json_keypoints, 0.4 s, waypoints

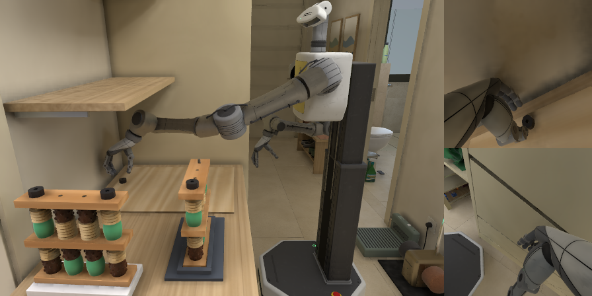R 223 -247 792, -38 0 -93, 93 2 -38, 104, tips 9 -10 133, 25 112 135, 7 113 135, -11 113 131. L 878 245 940, 0 0 -100, -99 -16 0, 41, tips 14 -22 134, 25 -79 135, 6 -79 135, -12 -80 131. Base. Camera 446 1361 1400, 2 -95 -31, -100 -2 -1
{"right": {"points": [268.0, -246.4, 903.0, 165.5, -247.8, 815.2, 280.0, -245.8, 768.5], "thumb": [8.8, -10.0, 133.1], "index": [24.9, 112.3, 134.9], "middle": [6.5, 112.7, 135.3], "ring": [-11.4, 113.1, 131.3]}, "left": {"points": [877.4, 245.1, 1059.7, 847.6, 240.2, 939.7, 907.9, 250.1, 939.8], "thumb": [13.9, -22.0, 133.7], "index": [24.9, -79.2, 135.3], "middle": [6.4, -79.4, 135.2], "ring": [-11.8, -79.7, 131.1]}, "base": [0.0, 0.0, 0.000]}

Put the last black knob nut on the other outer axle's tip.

{"right": {"points": [267.8, -246.0, 903.2, 165.3, -247.5, 815.3, 279.9, -245.6, 768.7], "index": [24.9, 112.2, 134.9], "middle": [6.5, 112.7, 135.4], "ring": [-11.4, 113.0, 131.4]}, "left": {"points": [876.9, 246.3, 1024.6, 846.9, 241.2, 904.6, 907.5, 251.3, 904.7], "thumb": [14.2, -21.8, 133.7], "index": [25.0, -79.3, 135.3], "middle": [6.3, -79.5, 134.8]}, "base": [-0.1, 0.1, 0.000]}
